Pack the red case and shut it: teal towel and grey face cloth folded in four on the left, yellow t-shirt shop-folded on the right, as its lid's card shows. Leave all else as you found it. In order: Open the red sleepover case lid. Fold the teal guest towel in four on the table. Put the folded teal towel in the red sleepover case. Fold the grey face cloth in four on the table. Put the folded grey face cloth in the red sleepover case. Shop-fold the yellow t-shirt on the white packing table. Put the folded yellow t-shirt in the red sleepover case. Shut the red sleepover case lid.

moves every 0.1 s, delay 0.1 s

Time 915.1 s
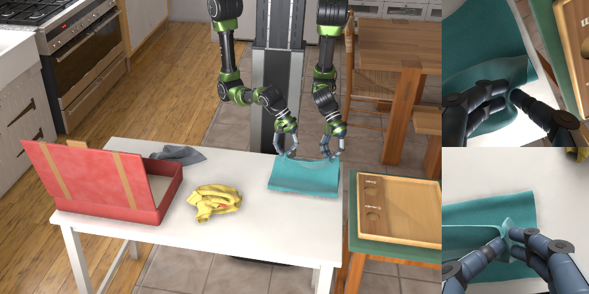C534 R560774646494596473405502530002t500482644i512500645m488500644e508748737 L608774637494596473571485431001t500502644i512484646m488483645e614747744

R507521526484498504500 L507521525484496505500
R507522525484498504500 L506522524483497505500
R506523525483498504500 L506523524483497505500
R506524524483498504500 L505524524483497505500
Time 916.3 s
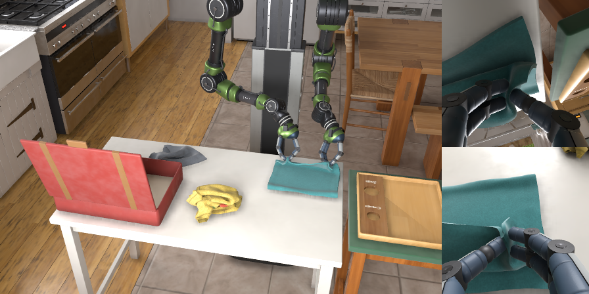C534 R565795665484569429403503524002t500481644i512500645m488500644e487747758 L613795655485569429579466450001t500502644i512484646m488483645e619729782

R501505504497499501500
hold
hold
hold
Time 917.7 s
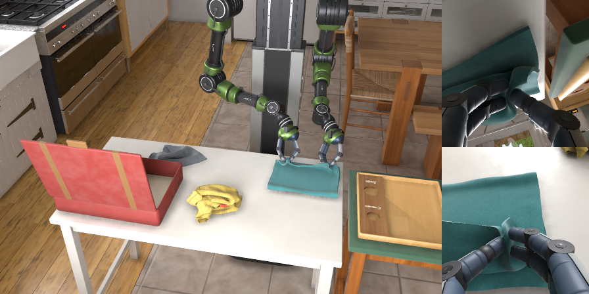C534 R566797665484567427403503524002t500481644i512500645m488500644e487747758 L613796656484567427580465451001t500502644i512484646m488483645e619729782

R497482489 L497483489501500500500
R496476484502500499500 L496476483502500500500
R496472479502500499500 L495473479503500499500
R495471476503500499500 L494472476503500499500
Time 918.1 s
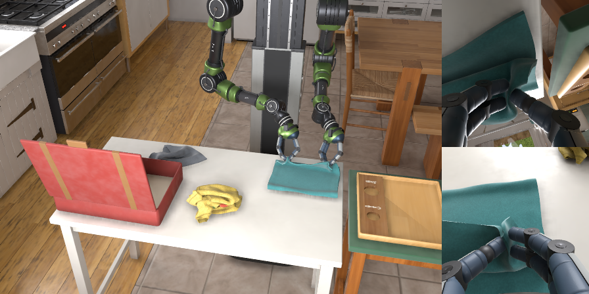C534 R565792663484568428403503524002t500481644i512500645m488500644e488747758 L612792653484567428580465450001t500502644i512484646m488483645e620730782

R494472473503500500500 L494473473503500499500
R493475471503500500500 L494475471503500500500
R493477469503500499500 L493477469504500500500
R493480467503500499500 L492479468
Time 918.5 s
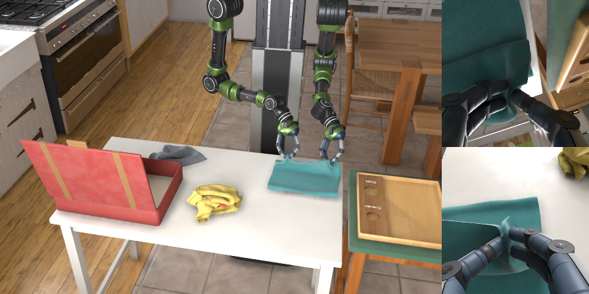C534 R563784655485570430403502524002t500481644i512500645m488500644e492748757 L611784646485570430579466449001t500502644i512484646m488483645e620733776

R492482466504500499500 L492482467504501499500
R492485466 L492485467
R493488471503500500500 L493488471503500499500
R494492477502500500500 L494491477
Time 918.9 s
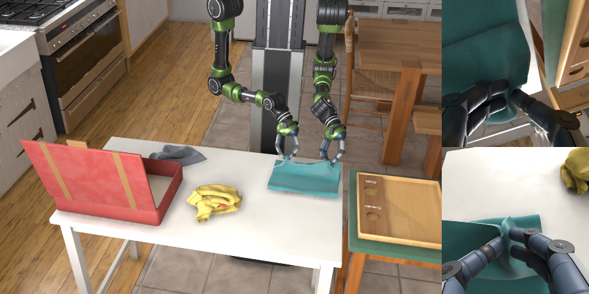C534 R561779645485573433403503524001t500481644i512500645m488500644e498749753 L608779636485573433579468448001t500502644i512484646m488483645e618739767

R496495486 L496494485
L498497493501500500500
hold
hold
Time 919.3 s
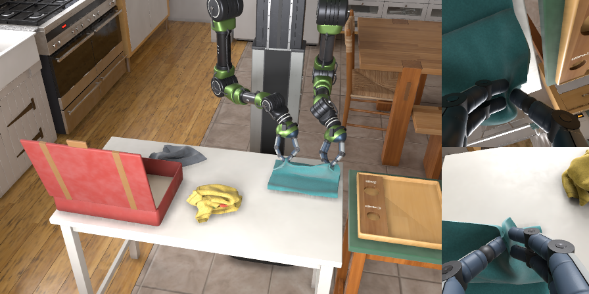C534 R560777639485574435403502524001t500481644i512500645m488500644e501749749 L607777630485574434579469447001t500502644i512484646m488483645e617742760

hold
hold
hold
hold
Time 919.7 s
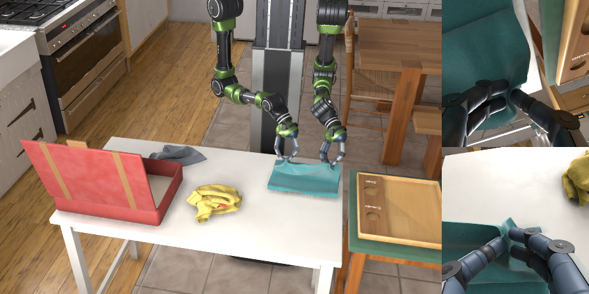C534 R560777639485574435403502524001t500481644i512500645m488500644e501749749 L607777630485574435579469447001t500502644i512484646m488483645e617742760

R500499501
L500499500
R500499502
hold
hold
L500500501
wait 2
R501501504 L501501504499500500500
R502503507499499500500 L501503507
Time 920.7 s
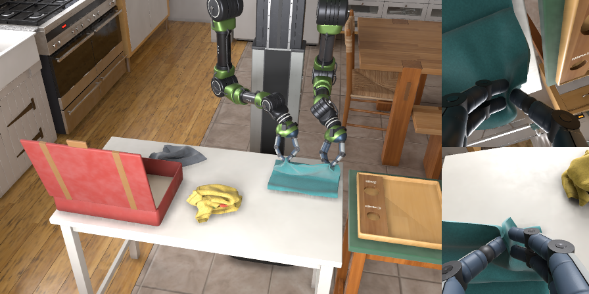C534 R560777639485574434403502524001t500481644i512500645m488500644e501749749 L607777629485574435579469447001t500502644i512484646m488483645e617742760

R503507513498499500500 L503506513498500500500
R503510518497499500500 L503510518497500500500
R504513522497500500500 L504513523496500500500
R505515524496500500500 L504515524496500501500
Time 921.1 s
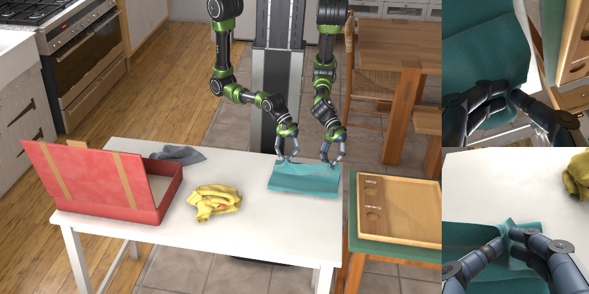C534 R561779643486573433403503524001t500481644i512500645m488500644e499749752 L608779634485573433579467448001t500502644i512484646m488483645e618740765

R505517525 L505516525496500501500
R505518524497499501500 L505518524496500501500
R504519523497499501500 L505519523
R505520522497499501500 L504520522497500501500
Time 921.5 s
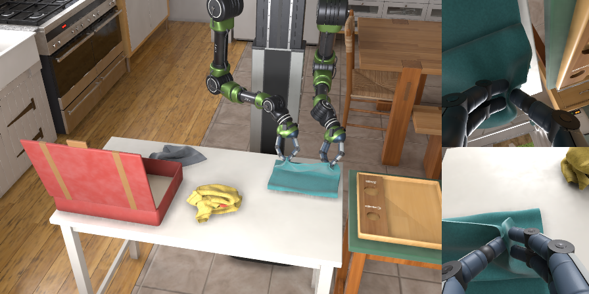C534 R563784651485570430403503523001t500481644i512500645m488500644e494748756 L610785641484570430579466449001t500502644i512484646m488483645e619736772

R504521522497500500500 L504521522
R504522521497500500500 L504521521497500500500
R504522519 L504522520
R504522517 L503521518498500500500
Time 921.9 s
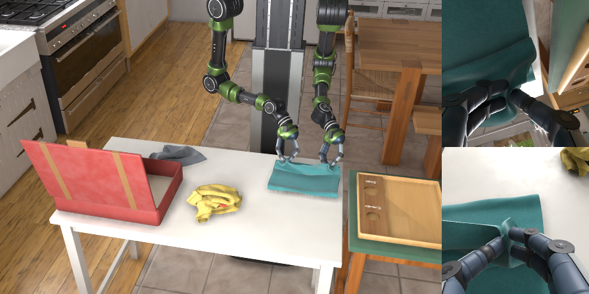C534 R564790656485568429403503524001t500481644i512500645m488500644e491748758 L611790646484568428579465450001t500502644i512484646m488483645e619734776

R503518514499499500500 L503518514
R502514511 L502514510499500501500
R501509507499500500500 L501509506
hold
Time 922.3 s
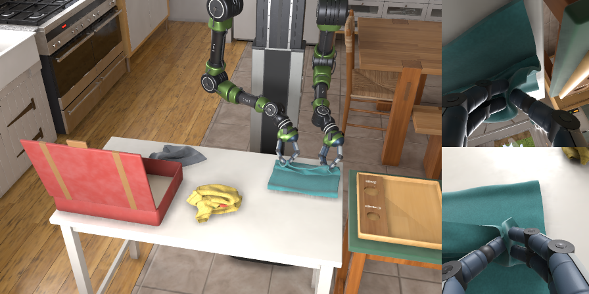C534 R565796660485567428403503523001t500481644i512500645m488500644e489747758 L612796650484567427579465450001t500502644i512484646m488483645e619732778

hold
hold
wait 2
R499496499 L500495499
R499491497501500500500 L499491497501500499500
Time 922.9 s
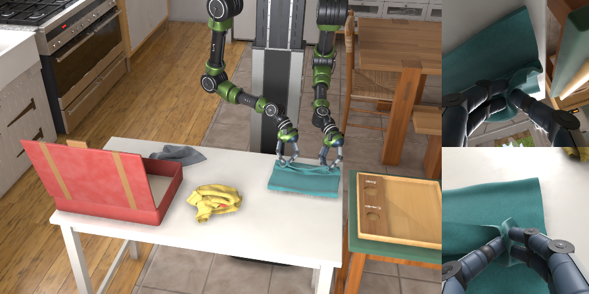C534 R565796661485567427403503523001t500481644i512500645m488500644e489747758 L612797651484567427579465450001t500502644i512484646m488483645e619732779

R498484493502500500500 L499484493
R497478490503500500500 L498478490503500499500
R497471485504500500500 L497471485503499499500
R495466481505500500500 L496466481505499499500
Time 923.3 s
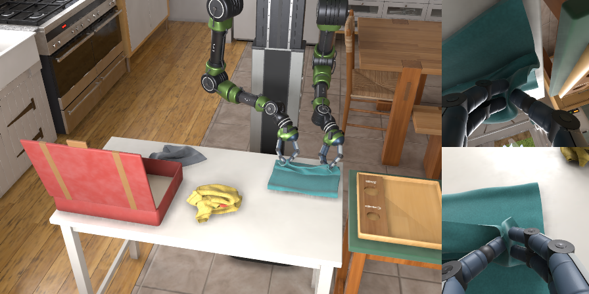C534 R564792659485569429403503524001t500481644i512500645m488500644e490747758 L612792649484568429579465450001t500502644i512484646m488483645e619732778

R495463476505500499500 L494463477506500499500
R494463473506500499500 L494463473507500498500
R493464470507500499500 L493464471507500498500
R493465468508500499500 L492466469508500498500
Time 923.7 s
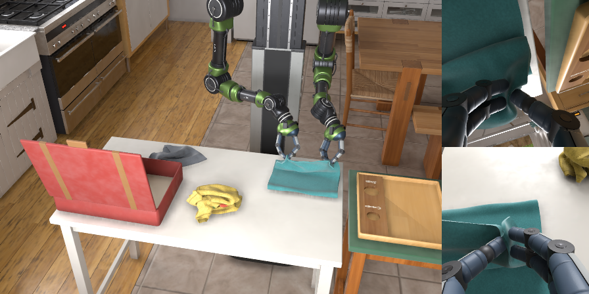C534 R563783653485572432403502524001t500481644i512500645m488500644e494748756 L610783643486572432579467449001t500502644i512484646m488483645e619735774

R492467466508500499500 L491468467508500498500
R492469465508500498500 L491469465509500498500
R491471463509500498500 L491471463509500498500
R491474461509500498500 L491474462510500498500
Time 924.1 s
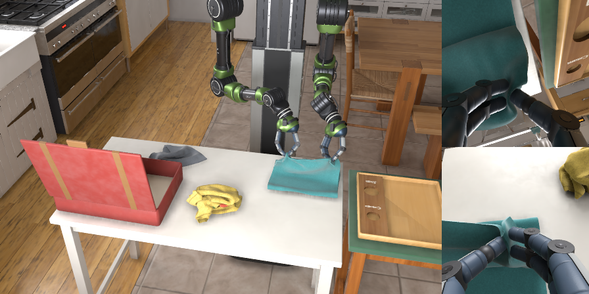C534 R561773643486578439403502524001t500481644i512500645m488500644e501749749 L608773633487577438579470446001t500502644i512484646m488483645e618741762

R490480459509500498500 L490480460509501498500
R490486458509500498500 L490485458509501498500
R490491456509500498500 L489491456509500498500
R489494456508500498500 L489494455508500498500
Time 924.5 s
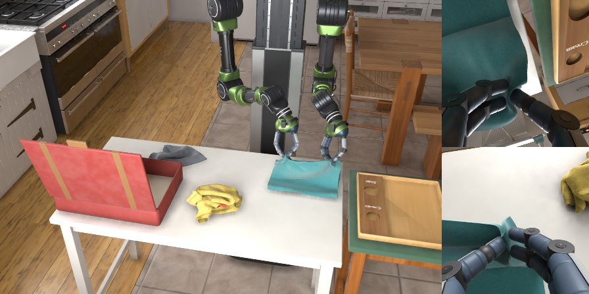C534 R558767631488584446403501524001t500482644i512500645m488500644e508748737 L606767621489583446578473443001t500502644i512484646m488483645e614747743

R489496456507500498500 L489497455508500498500
R488498457507500499500 L489498456507500499500
R489498460506500499500 L490498461506500499500
R490498465505500499500 L492498466505500499500
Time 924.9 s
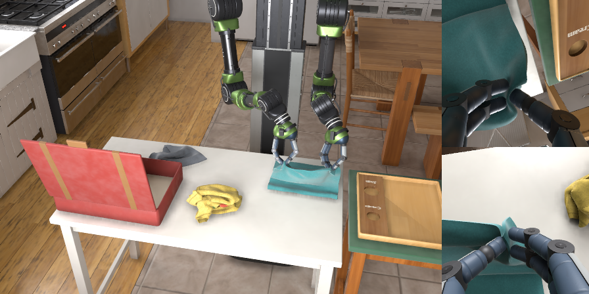C534 R555766617489588454403501525001t500482644i512500645m488500644e513745723 L602766607490588454577477441001t500502643i512484646m488483645e610749724

R492498473 L493498474504500499500
R494498481502500499500 L495498480
R496498489
R498499495 L498498495
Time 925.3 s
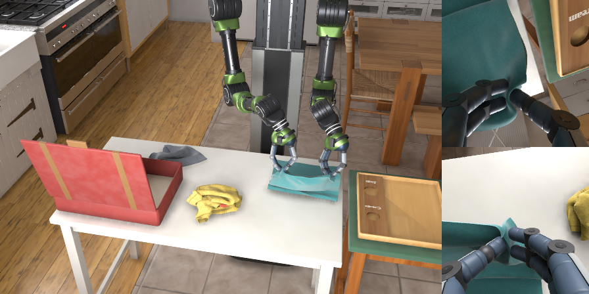C534 R552765607490590458403501525001t500482644i512500645m488500644e514742713 L600766598491590458577480440001t500501643i512484646m488483645e608748712

hold
hold
hold
hold
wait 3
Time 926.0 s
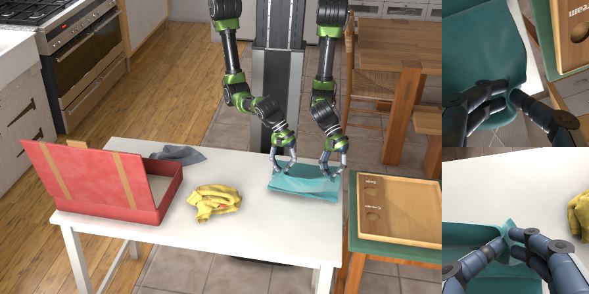C534 R552765606490590458403501525001t500482644i512500645m488500644e514741712 L600765596491591458577480440001t500501643i512484646m488483645e607748710

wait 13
R498499496501500499500 L499499496501500500500
R497499490 L497499490501501499500
R495499481503501498500 L495499482502501499500
R493499475503502498500 L493499475503502498500
R492499470504503497500 L492499470504502498500
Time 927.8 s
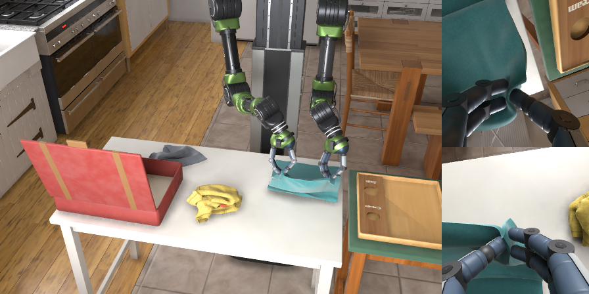C534 R551765603491591460403502525001t500482644i512500645m488500644e515740709 L599765593492591460576480439001t500501643i512484646m488483645e607747707

R491499468503504497500 L492499468504502498500
R491501467503504497500 L492501468503502499500
R491503468502504497500 L492503469502503499500
R491507469502504498500 L492507469502503499500
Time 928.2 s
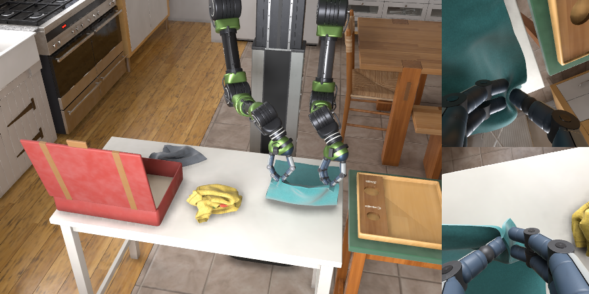C534 R549766591492593464405504530001t500482644i512500645m488500644e515734698 L596766582492593464575481436001t500501643i512484646m488483645e604743694

R491510471502504498500 L492510471502503498500
R493511475 L493511475
R494510481501502499500 L495510481
R496506489 L497506488
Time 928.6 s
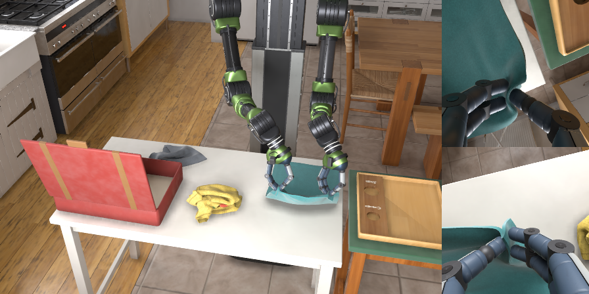C534 R547769584493594467406504533001t500482644i512500645m488500644e515730693 L595769574493594466573482434001t500501643i512484646m488483645e603741688

hold
L499499499500500500500
hold
L499499501
